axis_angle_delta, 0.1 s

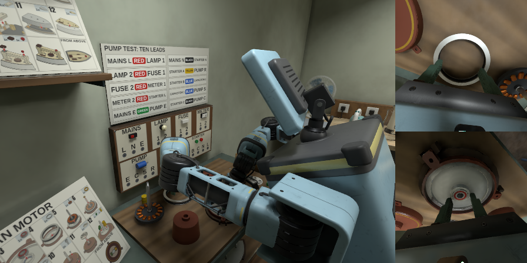R 404 5 49, 24 24 -94, -71 70 -1, 42. L 619 69 66, -1 -1 -100, -26 97 0, 85. Base. Camera -31 664 651, 63 -70 -33, -74 -67 1

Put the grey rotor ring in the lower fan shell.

right position: 0.0 0.0 0.0; rotation: -0.70 0.71 0.10 0.1; gripper: 4.2
left position: 0.0 0.0 -0.3
